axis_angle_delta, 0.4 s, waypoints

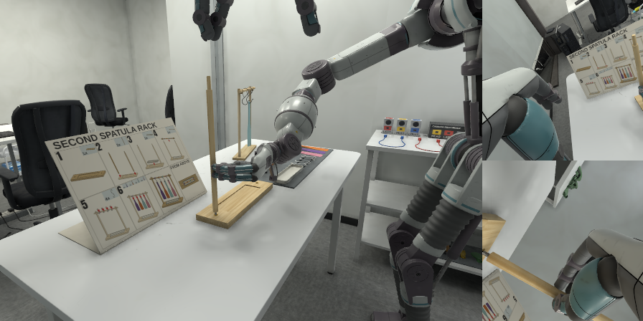R 685 406 158, 92 39 -1, -39 92 2, 8, tips 21 42 153, 29 70 154, 6 71 154. L 515 668 483, 0 0 -100, -100 0 0, 119, tips 21 13 152, 30 -130 154, 6 -130 154. Base. Camera 420 1089 420, 27 -91 -30, -96 -28 -1

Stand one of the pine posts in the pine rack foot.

right position: 0.0 -0.1 -0.8; rotation: 0.33 -0.88 0.35 0.1; gripper: 0.0; thumb: 0.2 2.3 -0.8; index: 0.0 -1.6 -0.6; middle: 0.0 -0.8 -0.4
left position: 0.0 0.0 0.0
base: 0.0 0.0 0.0
